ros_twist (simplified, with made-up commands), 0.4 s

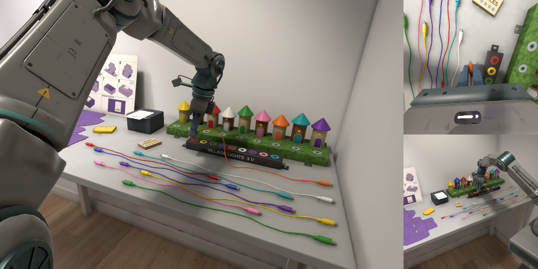R 677 -25 945, -1 20 -98, 100 8 1, 10. Base. Camera -2 -196 1228, 90 19 -38, 22 -98 3

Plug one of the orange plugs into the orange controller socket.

twist: {linear: {x: 0.009, y: -0.134, z: 0.020}, angular: {x: -1.01, y: -0.17, z: 0.29}}
gripper: {position: 0.000}
cmd_vel: {linear: {x: 0.000, y: 0.000}, angular: {z: 0.000}}
